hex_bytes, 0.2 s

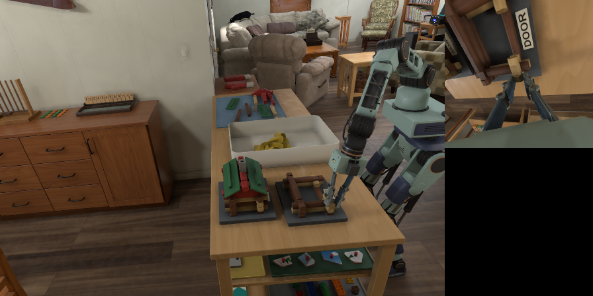R 325 684 787, -25 96 -9, 97 25 3, 23. Base. Camera 764, -4 49 87, 100 9 0

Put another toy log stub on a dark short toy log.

800800800800800800B96800800800
